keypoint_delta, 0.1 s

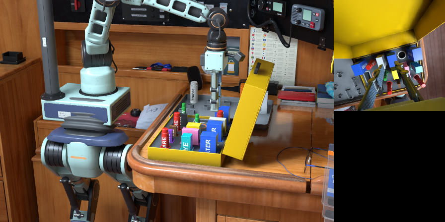R 156 555 1617, 1 100 -1, -26 0 -97, 37. Base. Camera 720, 0 34 94, 100 1 0

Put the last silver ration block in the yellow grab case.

R514480546497500497500500505 B500500500
